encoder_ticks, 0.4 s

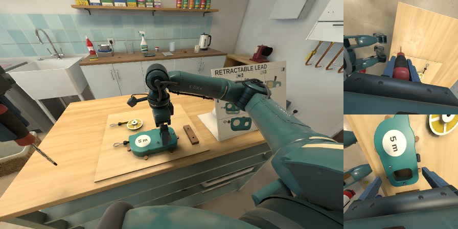R joints 85 35 -75 110 -89 103 -9, 412 -113 79, -1 1 -100, 99 -11 -1, 110. L joints 146 44 -122 107 -51 91 136, 386 206 236, 0 1 -100, 99 -10 0, 29. Torso joints 313. Base. Camera 109 -33 403, 73 -30 -62, -38 -93 0
3012,2443,1197,3295,1031,3217,1942,110,3714,2548,658,3267,1465,3080,3596,29,313,0,0,2048

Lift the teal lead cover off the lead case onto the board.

3037,2448,1175,3294,1047,3201,1939,110,3719,2545,661,3256,1472,3091,3592,0,305,0,0,2048
